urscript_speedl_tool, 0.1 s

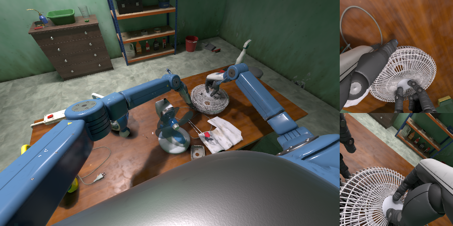R 290 686 764, -1 100 1, -46 -1 89, 9, tips 22 46 176, 21 91 178, 9 62 106, -14 57 94, -30 56 85. L 195 620 730, 88 12 46, 11 -99 5, 38, tips 79 -148 106, 37 -199 142, 6 -214 149, -24 -202 143, -56 -174 121. Camera 806, 0 77 64, 100 0 0

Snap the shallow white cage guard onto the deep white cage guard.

speedl(in_tool([-0.030, -0.015, -0.148, 0.00, 0.00, 0.00]), a=5) # right
rq_move(181) # right
set_thumb([0.001, -0.071, -0.002]) # right
set_index([0.005, 0.055, -0.001]) # right
set_middle([0.000, 0.000, 0.000]) # right
set_ring([0.000, 0.000, 0.000]) # right
set_little([0.000, 0.000, 0.000]) # right
speedl(in_tool([-0.005, 0.055, -0.068, 0.00, 0.00, 0.00]), a=5) # left
rq_move(186) # left
set_thumb([0.000, 0.000, 0.000]) # left
set_index([0.000, 0.000, 0.000]) # left
set_middle([0.000, 0.000, 0.000]) # left
set_ring([0.000, 0.000, 0.000]) # left
set_little([0.000, 0.000, 0.000]) # left
